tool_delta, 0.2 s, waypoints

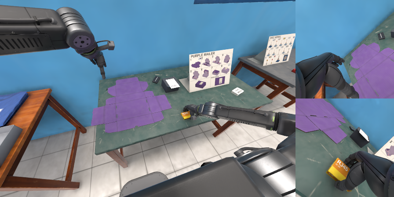R 274 577 376, 0 100 0, -29 0 96, 50, tips 13 9 105, 18 71 105, 3 71 105, -11 71 102, -23 67 91. L -200 245 397, 0 100 0, 27 0 -96, 81, tips 13 10 103, 18 -89 104, 3 -90 105, -11 -90 102, -24 -88 86. Base. Camera 1372, 0 74 67, 100 0 0

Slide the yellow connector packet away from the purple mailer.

R500500500500500500514t500491500i500508500m500508500r500508500l500512499 L500500500 B500500500
